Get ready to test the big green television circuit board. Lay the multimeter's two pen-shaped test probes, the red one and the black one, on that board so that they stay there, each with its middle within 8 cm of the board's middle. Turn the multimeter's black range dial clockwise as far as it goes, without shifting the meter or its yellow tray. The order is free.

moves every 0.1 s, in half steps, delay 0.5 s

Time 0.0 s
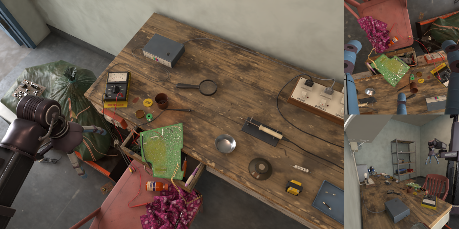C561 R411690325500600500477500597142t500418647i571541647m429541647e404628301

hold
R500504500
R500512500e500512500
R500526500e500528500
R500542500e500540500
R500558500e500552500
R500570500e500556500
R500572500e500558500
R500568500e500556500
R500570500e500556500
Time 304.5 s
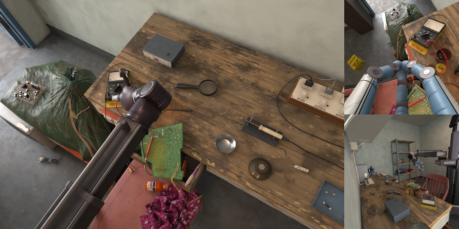C561 R433703376437567539578558524000t500494648i505503648m494505648e459661331

R547488504503500508500
R545488502503500506500
R545488502505500505500
R546488500505500505500
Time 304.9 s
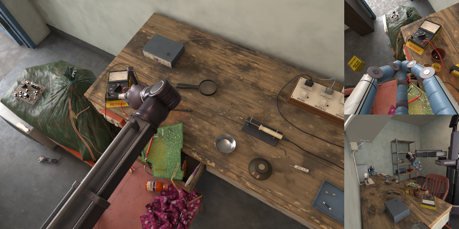C561 R439701377435565541576560525000t500494648i505503648m494505648e466661331

R546490500503500506500
R546490500503500506500
R546490500
R546490500503500504500
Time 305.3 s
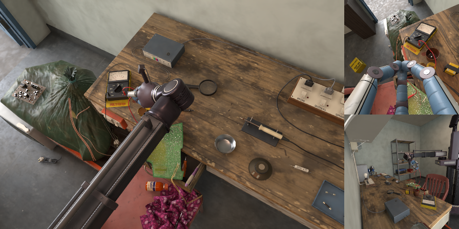C561 R447699378433561542573563527000t500494648i505503648m494505648e474661332

R546492498503500504500
R544492498503500504500
R546492496503500504500
R546490496503500506500
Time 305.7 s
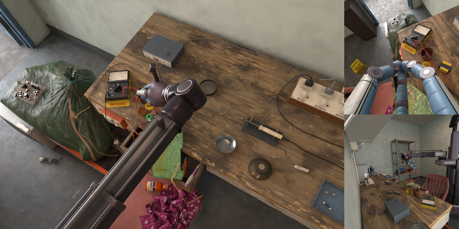C561 R455697378431558543571564528000t500494648i505503648m494505648e482661332

R546488494505500505500
R543486492505500507500
R541482490505500509500
R539478491508500511500
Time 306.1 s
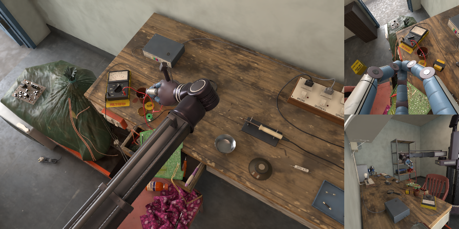C561 R462696378430556544570566529000t500494648i505503648m494505648e490661332

R535474491508500511500
R531472490508500513500
R525474491508500511500
R517478494507500509500
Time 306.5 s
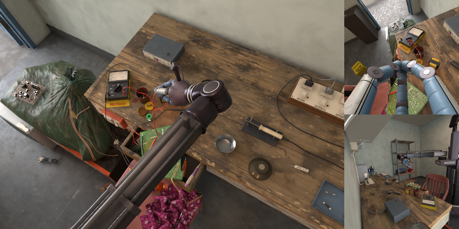C561 R470694377428553545568567530000t500494648i505503648m494505648e498661331

R511484494505500507500
R508488497503500506500
R506492497
hold
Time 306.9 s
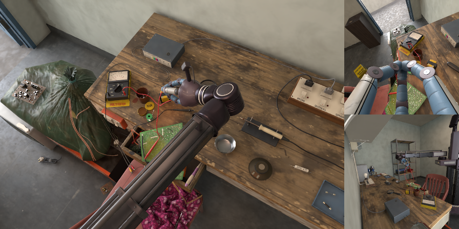C561 R476690376425546547563570533000t500494648i505504648m494505648e506661328

hold
hold
hold
hold
